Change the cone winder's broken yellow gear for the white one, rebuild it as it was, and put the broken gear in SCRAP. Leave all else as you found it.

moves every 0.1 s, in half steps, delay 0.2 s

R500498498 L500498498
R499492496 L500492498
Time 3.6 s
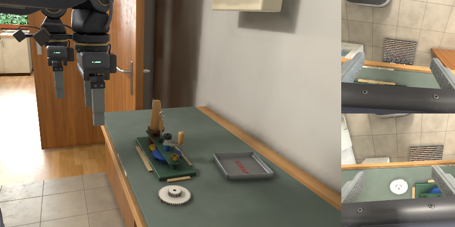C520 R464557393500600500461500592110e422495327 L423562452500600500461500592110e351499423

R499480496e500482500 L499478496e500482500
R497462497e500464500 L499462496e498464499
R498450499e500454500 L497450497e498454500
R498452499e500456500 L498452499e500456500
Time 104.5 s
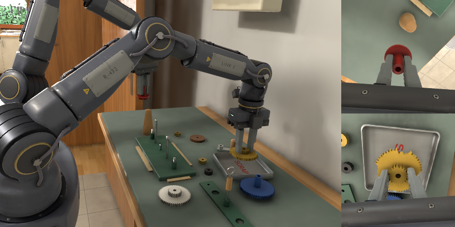C520 R559600449500600500594500535030e489520420 L476579520500600500437500422017e416485483

hold
R498512499
R498528499
R500540498
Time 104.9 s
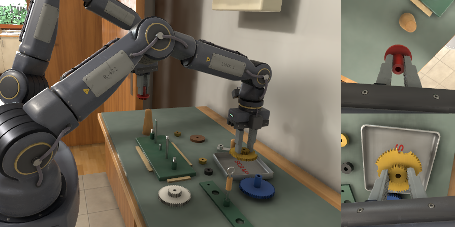C520 R559601450500600500594500535030e489521420 L476579520500600500437500422017e416485483

R500538498
R500530498
R498518499
R498508499
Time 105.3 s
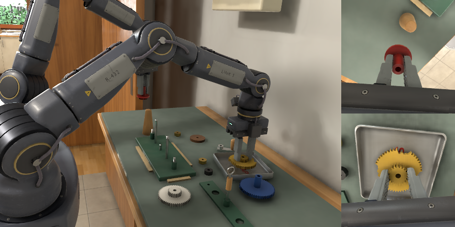C520 R559608450500600500594500535030e490524421 L476579520500600500437500422017e416485483

hold
hold
R498500499500500500520
hold
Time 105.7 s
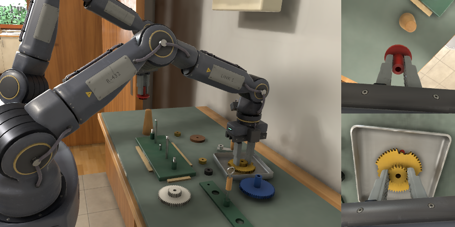C520 R559610450500600500594500535030e491524421 L476579520500600500437500422017e416485483

hold
hold
hold
hold
R500488498
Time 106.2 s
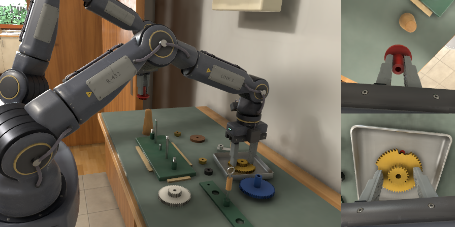C520 R559611450500600500594500535050e490524421 L476579520500600500437500422017e416485483

R500474498
R487462489
R463460470
R442466451
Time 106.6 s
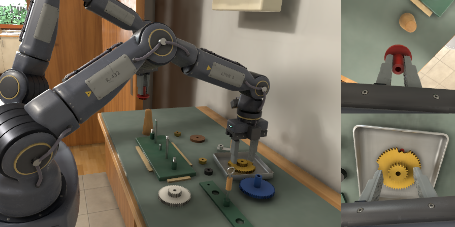C520 R558606449500600500594500535050e489522421 L476579520500600500437500422017e416485483

R424474437
R416482429e438424468
R413488425
R413494427500502500500
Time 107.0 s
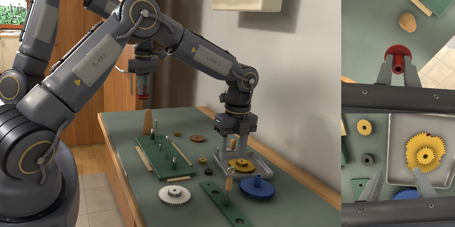C520 R543601437500600500594500535050e478505414 L476579520500600500437500422017e416485483

R411496426
R413500425
R413504427
R419508434
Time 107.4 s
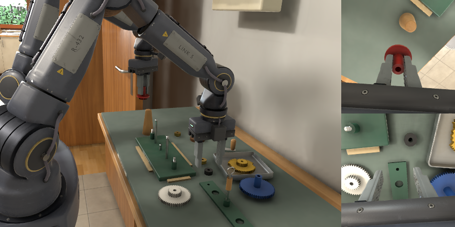C520 R525600422501600501594499535050e466492404 L476579520500600500437500422017e416485483

R427512440
R445516454
R463518468
R479516483
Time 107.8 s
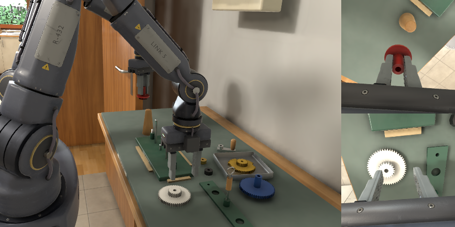C520 R510603410500600501594499535050e459487395 L476579520500600500437500422017e416486483

R492508492
hold
hold
hold
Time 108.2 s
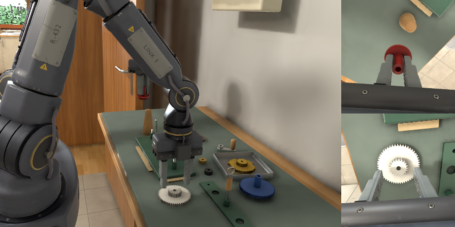C520 R508605408500600500594500535050e459486395 L476579520500600500437500422017e416486483

hold
hold
R498500500
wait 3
R498512500
R498528500500498500500
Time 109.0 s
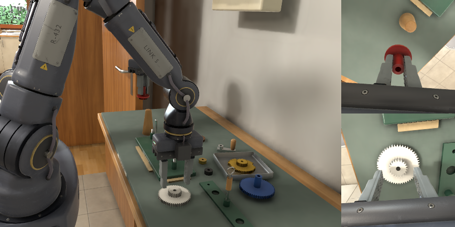C520 R508605408500600500594500535050e459487395 L476579520500600500437500422017e416485483

R498532500
R500524498
R498514499
hold
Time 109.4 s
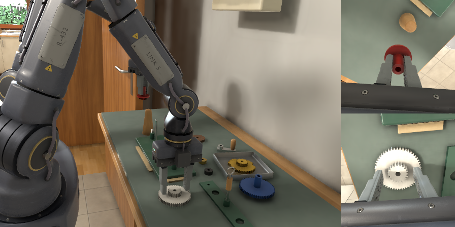C520 R508611408500600500593500535050e463489398 L476579520500600500437500422017e416485483

hold
hold
R500498498500500500494
hold
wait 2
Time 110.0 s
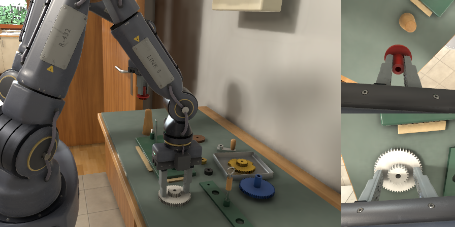C520 R508611408500600500594500535049e463489398 L476579520500600500437500422017e416485483

R498498500500500500494
hold
R498500499500500500494
hold
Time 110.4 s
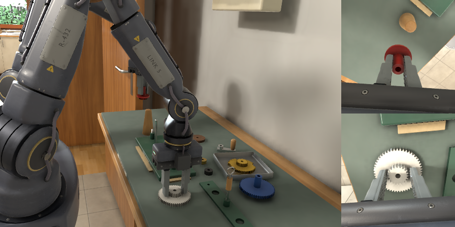C520 R508611408500600500594500535038e463489398 L476579520500600500437500422017e416485483

R498500499500500500494
hold
hold
hold
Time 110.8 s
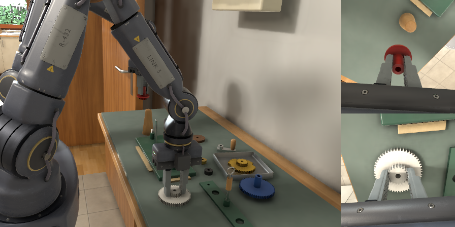C520 R508612408500600500594500535030e463489398 L476579520500600500437500422017e416485483

R500492498500500500494
R500480498
R496460509
R494438526
R490428550
R482430575
